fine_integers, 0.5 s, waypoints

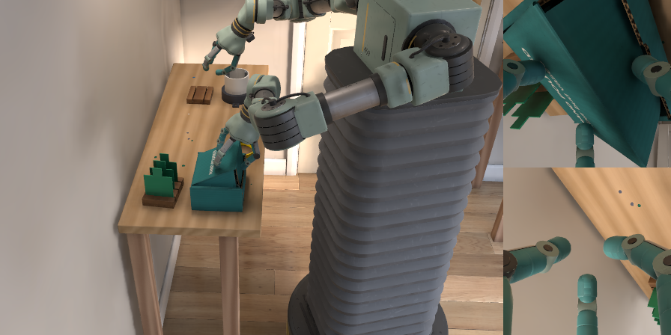R 438 -418 241, 51 -25 -82, -2 95 -31, 33, tips 0 -24 146, 21 12 147, -21 12 146. L 456 -92 119, 39 -11 -91, -88 25 -41, 77, tips 0 49 146, 38 -25 146, -38 -25 146. Base. Camera 679 1188 1042, -18 -79 -59, -98 22 0
43826,-41768,24121,-1307,25791,-3978,3251,0,-2413,14650,2100,1205,14705,-2106,1239,14630,45612,-9210,11923,-17199,22701,-4863,7724,0,4876,14616,3772,-2492,14616,-3843,-2508,14605,0,0,0

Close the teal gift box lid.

43846,-41795,24101,-1306,25801,-3970,3250,0,-2498,14700,2096,1197,14710,-2113,1236,14625,45053,-9074,11684,-18037,23784,-2892,9124,0,5288,14729,4801,-2583,14636,-4742,-2598,14704,13,14,1
